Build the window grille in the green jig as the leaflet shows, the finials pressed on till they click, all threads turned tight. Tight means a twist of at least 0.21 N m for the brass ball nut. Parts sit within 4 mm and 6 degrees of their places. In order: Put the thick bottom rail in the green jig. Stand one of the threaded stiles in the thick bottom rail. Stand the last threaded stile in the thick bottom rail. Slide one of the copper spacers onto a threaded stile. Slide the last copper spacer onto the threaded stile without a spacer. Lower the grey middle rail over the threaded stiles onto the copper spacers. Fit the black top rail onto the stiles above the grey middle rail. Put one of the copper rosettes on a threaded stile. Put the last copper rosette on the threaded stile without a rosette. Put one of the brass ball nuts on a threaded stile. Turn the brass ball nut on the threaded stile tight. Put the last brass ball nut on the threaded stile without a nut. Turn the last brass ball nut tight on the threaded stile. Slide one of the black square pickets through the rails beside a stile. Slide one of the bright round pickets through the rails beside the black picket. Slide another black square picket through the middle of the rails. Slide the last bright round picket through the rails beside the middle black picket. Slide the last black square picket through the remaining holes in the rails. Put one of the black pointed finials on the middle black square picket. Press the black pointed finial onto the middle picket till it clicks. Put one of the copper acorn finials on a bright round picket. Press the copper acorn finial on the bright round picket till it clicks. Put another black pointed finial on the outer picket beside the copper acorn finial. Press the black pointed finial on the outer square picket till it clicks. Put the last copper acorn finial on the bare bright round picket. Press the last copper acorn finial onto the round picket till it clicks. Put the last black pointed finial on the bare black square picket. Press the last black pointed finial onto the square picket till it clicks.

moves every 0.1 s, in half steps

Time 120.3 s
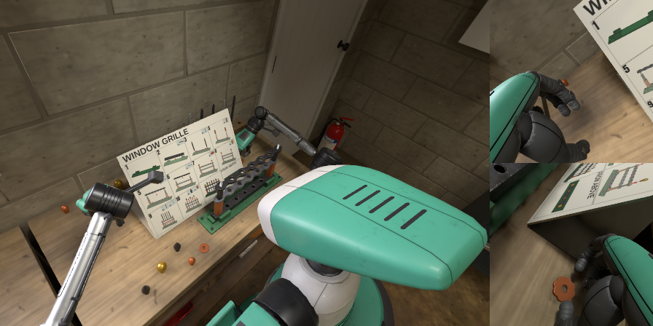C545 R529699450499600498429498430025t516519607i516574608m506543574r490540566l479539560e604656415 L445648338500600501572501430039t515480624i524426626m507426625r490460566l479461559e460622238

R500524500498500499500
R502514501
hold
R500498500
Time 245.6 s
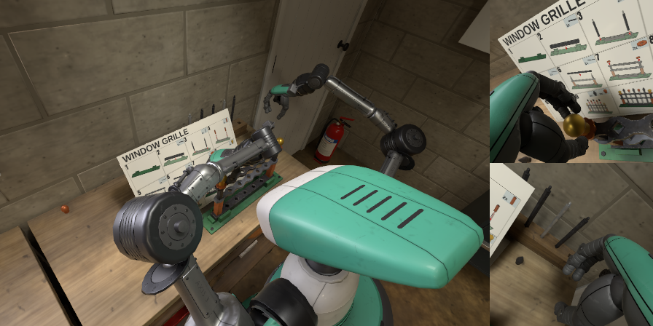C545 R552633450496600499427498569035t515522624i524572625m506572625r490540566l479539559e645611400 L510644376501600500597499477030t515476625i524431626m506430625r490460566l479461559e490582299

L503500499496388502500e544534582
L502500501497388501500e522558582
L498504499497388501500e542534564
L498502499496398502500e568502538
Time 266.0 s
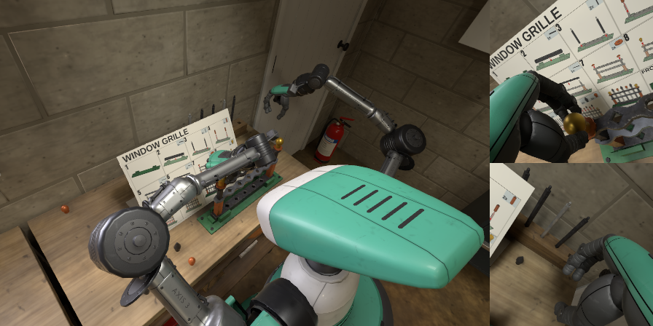C545 R552633450496600499427498569035t515522624i524572625m506572625r490540566l479539559e645611400 L510645375500600500582500442019t518470624i523435625m505437625r490458556l478459551e477591294

L501494498503520499500
Le498496489
hold
Lt497467485
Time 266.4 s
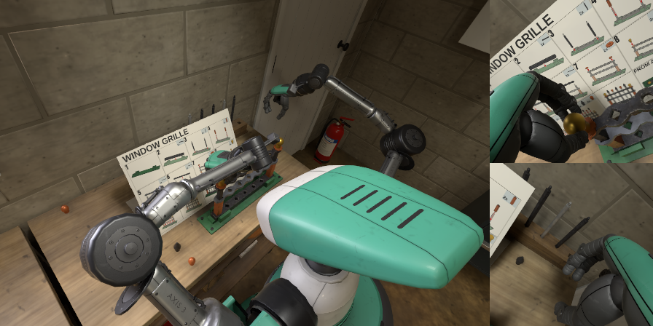C545 R552633450496600499427498569035t515522624i524572625m506572625r490540566l479539559e645611400 L510645375500600501577500436019t518470624i523435625m505437625r490457556l478458551e475591292

hold
L500494500500508500500
L501494498500518500500
L499494497500524500500
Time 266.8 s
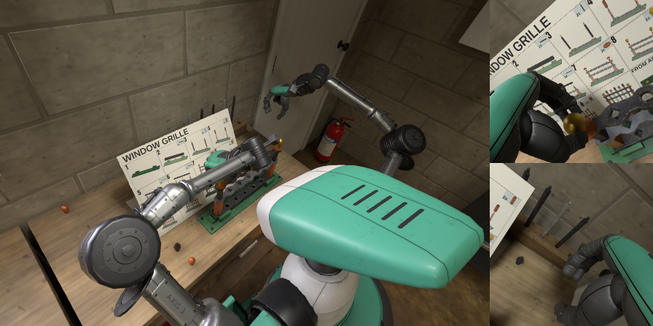C545 R552633450496600499427498569035t515522624i524572625m506572625r490540566l479539559e645611400 L510645375500600501573500432019t518470624i523435625m505437625r490457556l478458551e474592291

L499494497500524500500t496467485
L501494498500518500500
hold
hold
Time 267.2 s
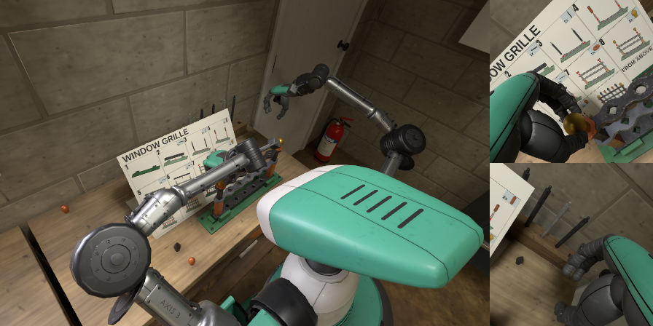C545 R552633450496600499427498569035t515522624i524572625m506572625r490540566l479539559e645611400 L510645375500600500564500424019t518470624i523435625m505437625r490457556l478458551e472594289

L500494500502512501500t495467485
L500494500502522501500
L499492497500518500500
Lt494467485
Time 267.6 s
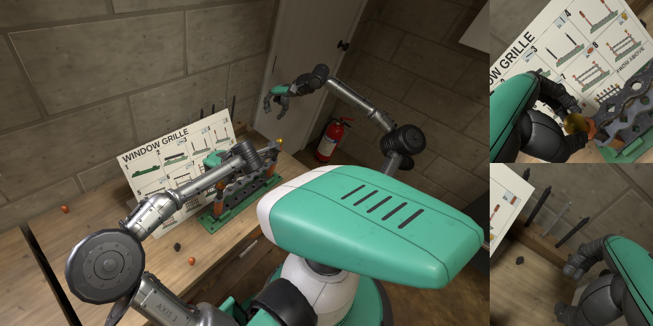C545 R552633450496600499427498569035t515522624i524572625m506572625r490540566l479539559e645611400 L509645375500600501557500418019t518470624i523435625m505437625r490457556l478458551e470596288

hold
hold
Lt496475491i499515495m501512495
Lt497491498i500505499m501504499
Lt500501500i500499500m500499500
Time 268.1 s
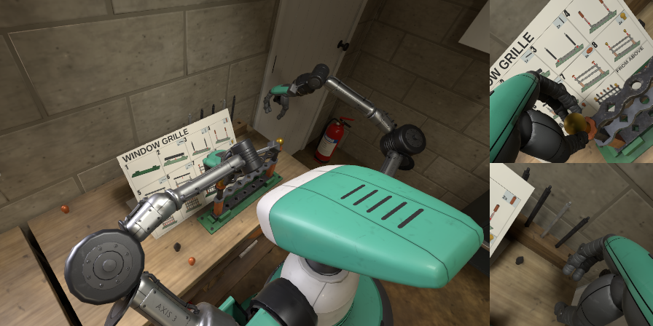C545 R552633450496600499427498569035t515522624i524572625m506572625r490540566l479539559e645611400 L509645375500600500557500418020t518471624i524435626m505436625r490457556l478458551e470596287

L501494498
Lt499501499i499498499m499498499
L501498498500502500500t500501499m500498499
Lt499505500i499495500m500495500r500501501l500501501
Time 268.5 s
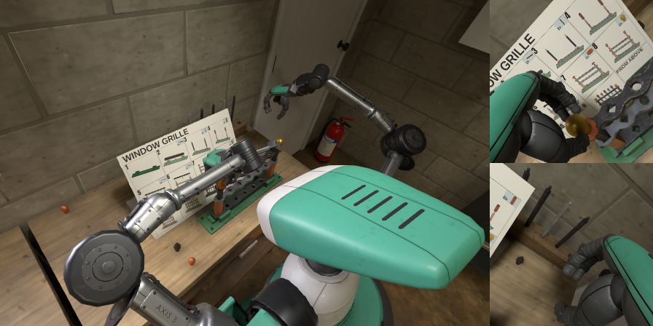C545 R552633450496600499427498569035t515522624i524572625m506572625r490540566l479539559e645611400 L509644375500600501556501417026t518473624i523432625m504433625r490457556l478458551e470595287

Lt498507500i500494500m501493500r500501502l501503503
Lt498504500m501496500r500502506l500501504
Lt498501500i501500500m501499500r500501504l500501503
Lr500501507l501500505
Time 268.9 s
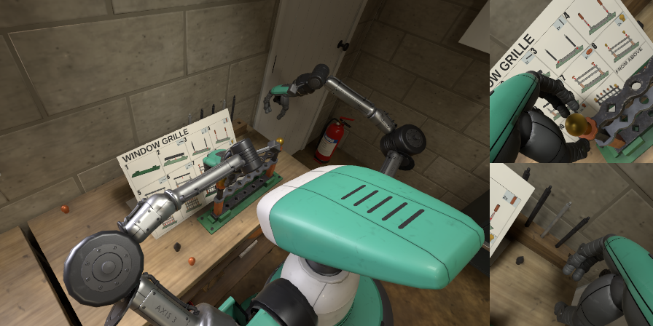C545 R552633450496600499427498569035t515522624i524572625m506572625r490540566l479539559e645611400 L509645375500600501556501417037t516479624i523426625m506428625r490459560l478460554e470596287

Lr500501505l501501504
Ll501500504
Lr500500502l500500502
hold
hold
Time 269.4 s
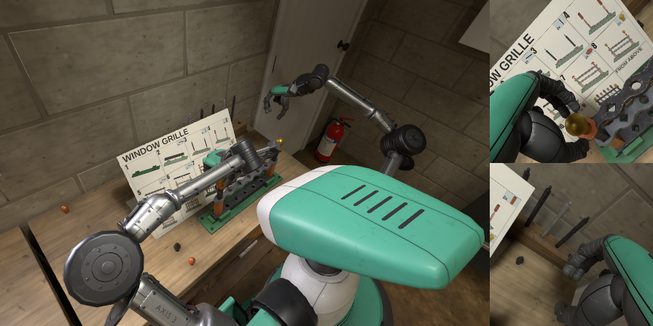C545 R552633450496600499427498569035t515522624i524572625m506572625r490540566l479539559e645611400 L509645375500600501556500417035t515478624i524428625m506428625r490460566l478461559e470596287

R505500503500502500500
R517502511500506500500
R532506521500512500500
R547514531499516502500e519530496
